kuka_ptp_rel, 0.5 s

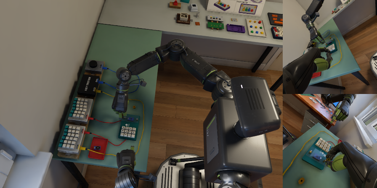R joints 89 49 -99 85 128 -59 -66, 493 -175 60, -2 6 -100, 2 100 6, 7, tips 15 36 124, 23 57 125, 6 58 124, -10 43 56, -22 42 51. L joints 41 33 -32 111 80 -83 -28, 424 77 88, 2 -15 -99, -16 98 -15, 0, tips 33 -78 94, 29 -110 121, 6 -40 64, -10 -38 59, -22 -38 55. Torso joints 400. Base. Camera 379 390 1140, 3 -55 -84, -99 -12 4

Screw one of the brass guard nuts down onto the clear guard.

R: PTP_REL {A1 -0.06, A2 0.10, A3 0.03, A4 0.14, A5 -0.07, A6 0.05, A7 0.04}
R: GRIP(0.0)
R: SET_thumb({thumb_x 0.0, thumb_y -1.3, thumb_z 0.5})
